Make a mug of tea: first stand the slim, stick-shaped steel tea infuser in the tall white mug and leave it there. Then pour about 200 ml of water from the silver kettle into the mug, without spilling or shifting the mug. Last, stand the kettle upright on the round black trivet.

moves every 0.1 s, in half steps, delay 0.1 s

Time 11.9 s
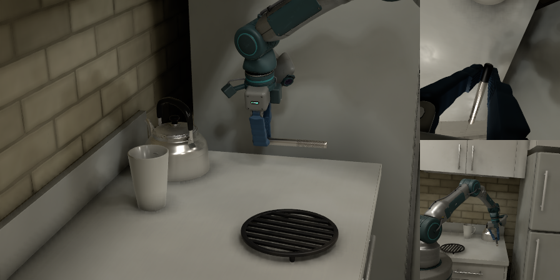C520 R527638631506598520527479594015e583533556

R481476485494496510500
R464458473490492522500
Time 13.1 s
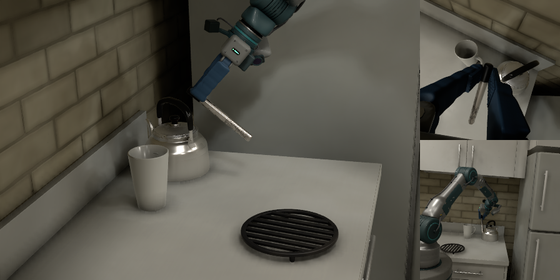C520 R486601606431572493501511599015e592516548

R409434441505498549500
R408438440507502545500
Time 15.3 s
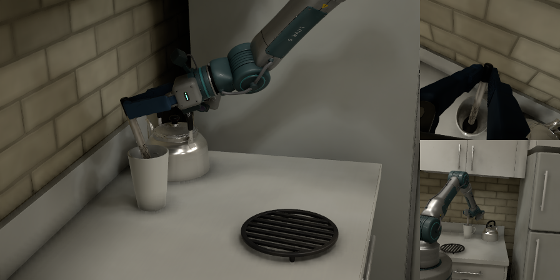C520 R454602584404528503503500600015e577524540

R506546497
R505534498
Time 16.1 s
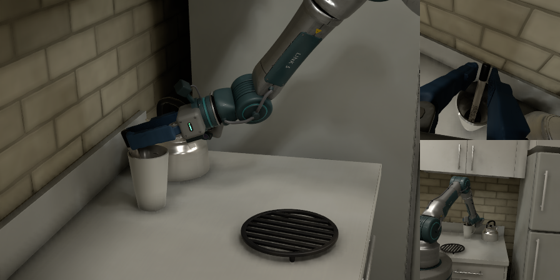C520 R455615584404528503503500600030e573531543

hold
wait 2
R508494498
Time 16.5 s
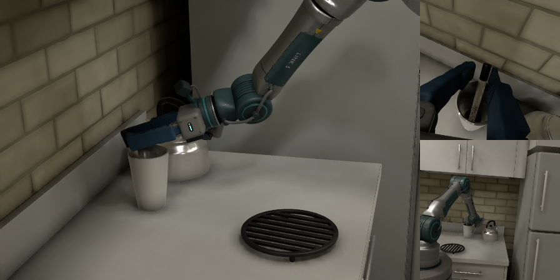C520 R455615584404528503503500600030e573531543

R519488499500500500503
R535480499500500500503
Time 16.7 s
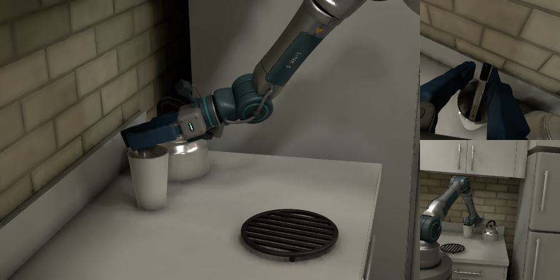C520 R456615584404528503503500600030e573531543

R547474498
R559474501493502501500
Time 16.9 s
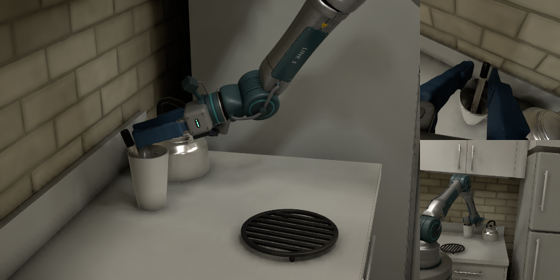C520 R460613585404528503503500600033e575528543

R568478506482504499500
R574486511469506499500
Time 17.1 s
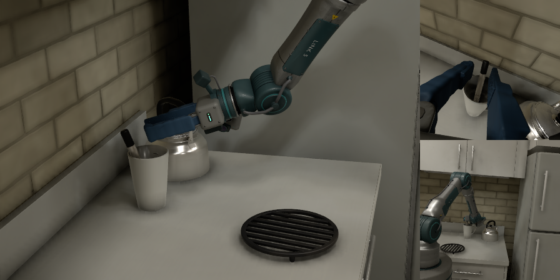C520 R466611585404528503504504600033e579524543

R575494517459508500500
R571504524449508501500
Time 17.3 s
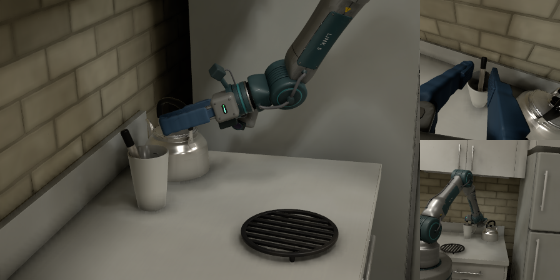C520 R474610587404529502507516598033e583520544

R567508532443510503503
R559510542441510504500
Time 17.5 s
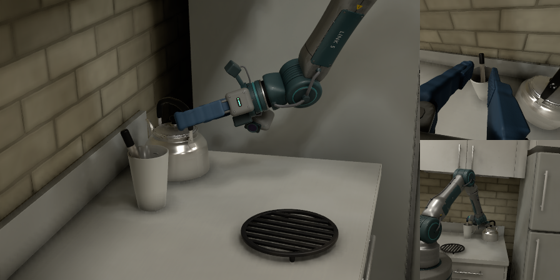C520 R481610590404528500510535593033e587519546

R548508550442510506500
R536508563443508507500
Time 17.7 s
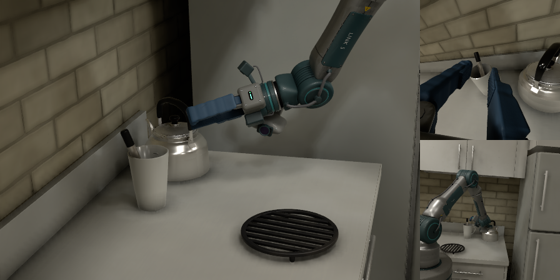C520 R487612595404526498513554583036e590520551

R522508576445506508500
R509508587449502510500
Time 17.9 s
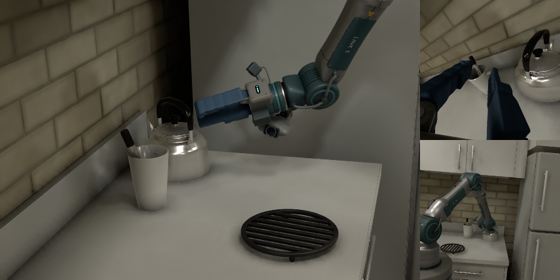C520 R491613602403523496513570570036e591524556

R497508592454500513500
R491506586462500511500
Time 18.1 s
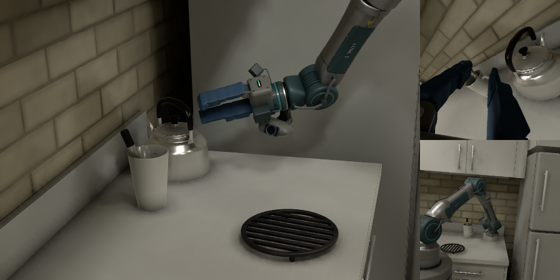C520 R491614612402518492510582556036e593530562

R489502574472498510500
R491498552482498508500
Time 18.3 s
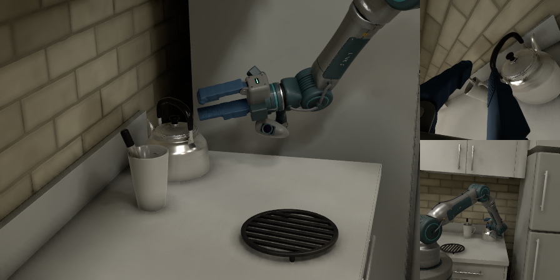C520 R490615621401513489507589544036e593540568

R495498534489500508500
R498496512
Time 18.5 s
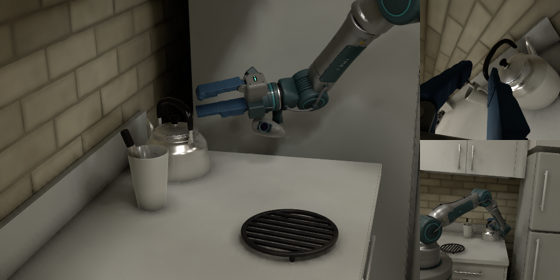C520 R489615626401510487504592539036e593547572

hold
hold
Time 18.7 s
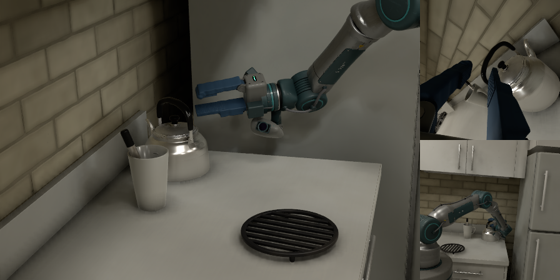C520 R489615627401508487503592538036e593550573

hold
R493496496
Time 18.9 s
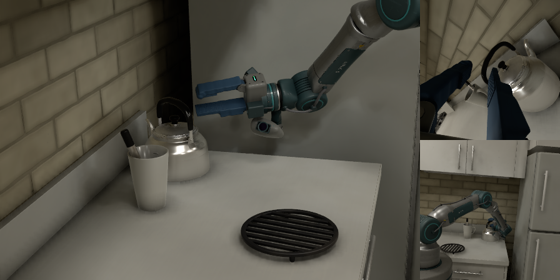C520 R489615627401508488503592538036e593549573

R483496493500500500497
R469498490
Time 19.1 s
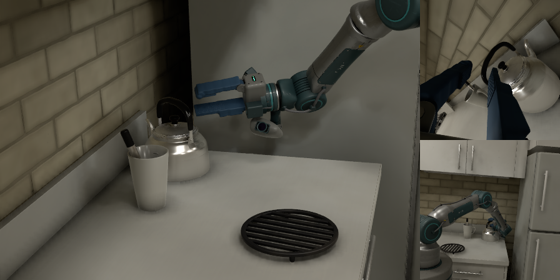C520 R488615627401508488503592538036e592550573

R458500488500500500493
R456498489
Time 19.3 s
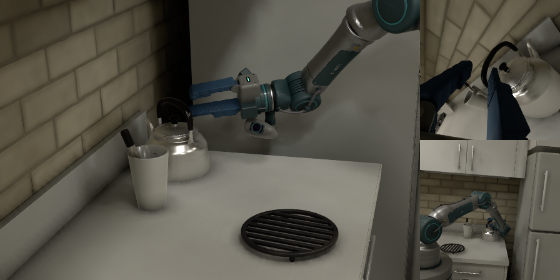C520 R484615626401508487503592538031e591551572

R462496490500500500497
R474492490
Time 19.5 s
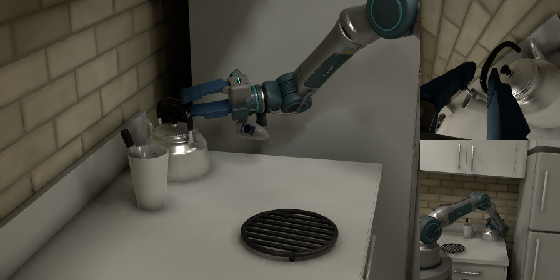C520 R479616625401508487503592538026e588553571

R485490494
R496492495
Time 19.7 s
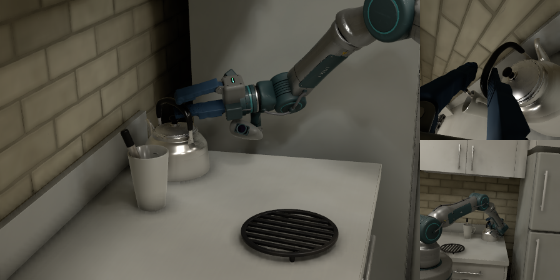C520 R476615625401509487503593538026e587554571

hold
R502494497502500501474
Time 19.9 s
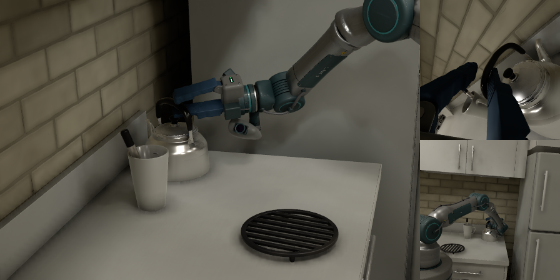C520 R476615625401508487503593538026e586554570

hold
hold
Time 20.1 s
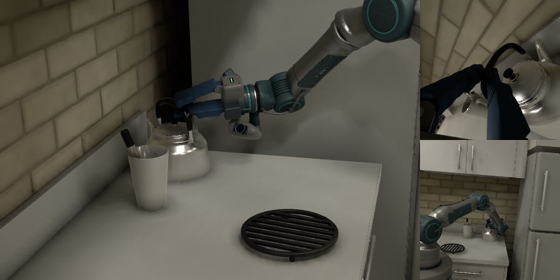C520 R476615625401508487503592538015e586554570

R502496497
hold
R503492495
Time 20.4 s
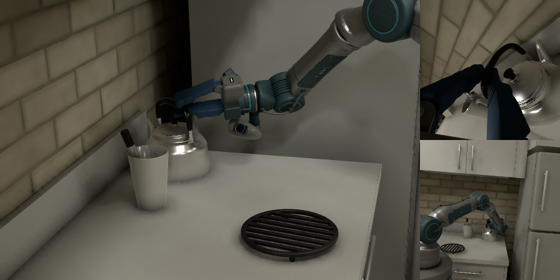C520 R476615625401508487503592539014e586554570

R503486495
R506474494
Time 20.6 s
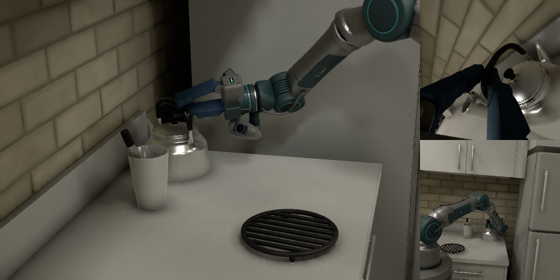C520 R476615625401508487503592539014e586554570

R507462492500500500500
R507456492
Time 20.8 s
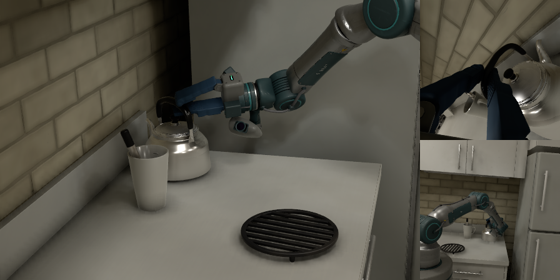C520 R476613624401509487504593537014e587552570

R506460494
R505468496
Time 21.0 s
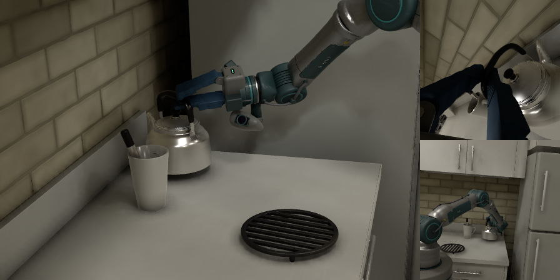C520 R477609624401509488504593538014e587549569

R505476496
hold
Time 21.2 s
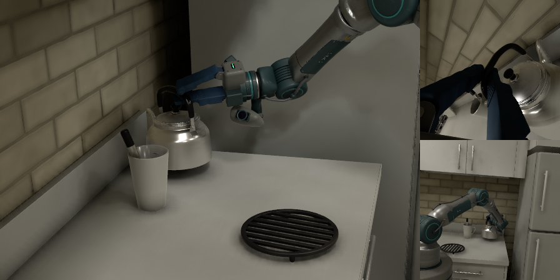C520 R477607624401509487504593538014e588547568

R502490497
hold
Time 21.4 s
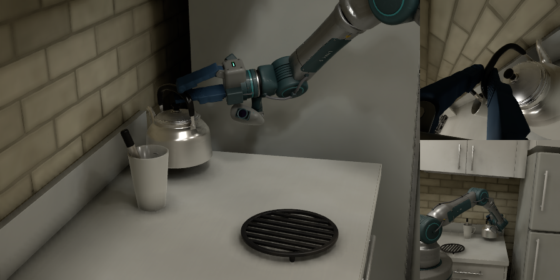C520 R477606624401509487504593538014e588546568

hold
hold
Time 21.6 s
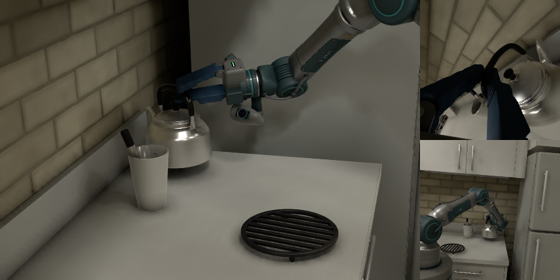C520 R477606624401509487504593538014e588546568

hold
R502492497503500502500
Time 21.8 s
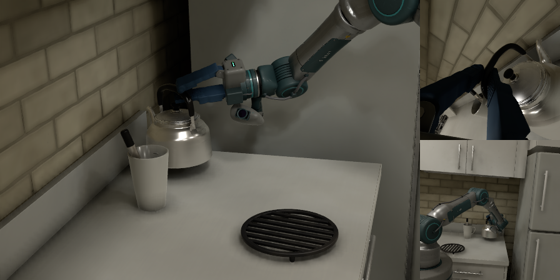C520 R477606624401509487504593538014e588546568

R505492496
hold
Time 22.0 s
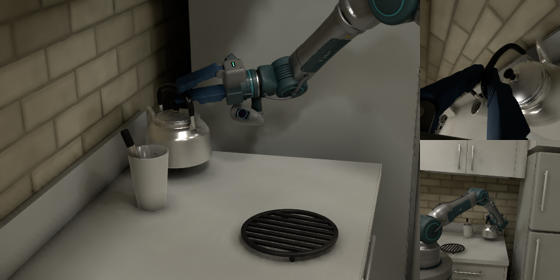C520 R477606624401509488503592539014e588546568

hold
hold
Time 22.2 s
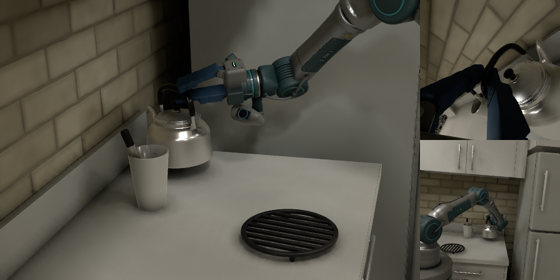C520 R477606623401509488503592538014e588546568

R509490489
R518488480500498500500
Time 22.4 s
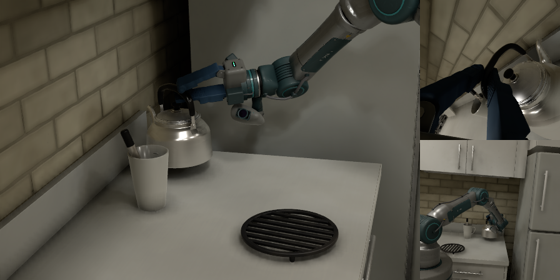C520 R477606623401509488503592538014e588546568

R535480467498496499500
R550476455497492498500
